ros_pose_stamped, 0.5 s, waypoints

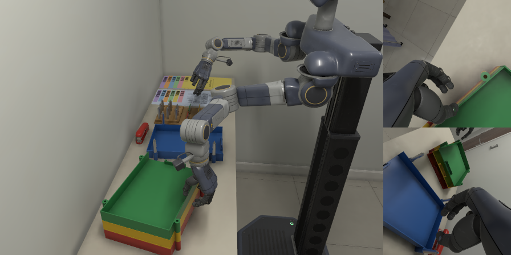R 498 -187 234, 42 6 -91, -3 100 5, 29, tips 15 25 124, 24 68 125, 7 69 125, -10 41 66, -21 39 59. L 458 459 164, 45 -19 -87, 80 -35 49, 26, tips 16 -26 125, 24 -67 126, 7 -67 125, -10 -40 67, -22 -39 60. Base. Camera 383 1202 868, 9 -85 -52, -99 -10 0
right_pose: {position: {x: 0.4982, y: -0.1869, z: 0.2342}, orientation: {x: -0.009, y: 0.976, z: 0.028, w: 0.215}}
right_gripper: {position: 0.0285}
right_thumb: {thumb_x: 0.0147, thumb_y: 0.0248, thumb_z: 0.1243}
right_index: {index_x: 0.0236, index_y: 0.0679, index_z: 0.1251}
right_middle: {middle_x: 0.0065, middle_y: 0.0687, middle_z: 0.1250}
right_ring: {ring_x: -0.0097, ring_y: 0.0406, ring_z: 0.0663}
right_little: {little_x: -0.0210, little_y: 0.0394, little_z: 0.0594}
left_pose: {position: {x: 0.4577, y: 0.4593, z: 0.1641}, orientation: {x: 0.808, y: 0.532, z: 0.140, w: 0.210}}
left_gripper: {position: 0.0261}
left_thumb: {thumb_x: 0.0155, thumb_y: -0.0260, thumb_z: 0.1246}
left_index: {index_x: 0.0236, index_y: -0.0672, index_z: 0.1258}
left_middle: {middle_x: 0.0068, middle_y: -0.0670, middle_z: 0.1252}
left_ring: {ring_x: -0.0099, ring_y: -0.0403, ring_z: 0.0666}
left_little: {little_x: -0.0216, little_y: -0.0391, little_z: 0.0601}
base: {forward: 0.0000, left: 0.0000, turn_left: 0.000}

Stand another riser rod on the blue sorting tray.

right_pose: {position: {x: 0.4982, y: -0.1870, z: 0.2341}, orientation: {x: -0.009, y: 0.976, z: 0.028, w: 0.216}}
right_gripper: {position: 0.0284}
right_thumb: {thumb_x: 0.0149, thumb_y: 0.0248, thumb_z: 0.1243}
right_index: {index_x: 0.0236, index_y: 0.0678, index_z: 0.1251}
right_middle: {middle_x: 0.0061, middle_y: 0.0688, middle_z: 0.1250}
right_ring: {ring_x: -0.0098, ring_y: 0.0406, ring_z: 0.0658}
right_little: {little_x: -0.0208, little_y: 0.0395, little_z: 0.0595}
left_pose: {position: {x: 0.4735, y: 0.3988, z: 0.1647}, orientation: {x: 0.773, y: 0.610, z: 0.107, w: 0.136}}
left_gripper: {position: 0.0264}
left_thumb: {thumb_x: 0.0154, thumb_y: -0.0262, thumb_z: 0.1246}
left_index: {index_x: 0.0236, index_y: -0.0674, index_z: 0.1256}
left_middle: {middle_x: 0.0068, middle_y: -0.0667, middle_z: 0.1251}
left_ring: {ring_x: -0.0099, ring_y: -0.0402, ring_z: 0.0668}
left_little: {little_x: -0.0213, little_y: -0.0392, little_z: 0.0603}
base: {forward: -0.0001, left: 0.0000, turn_left: 0.000}
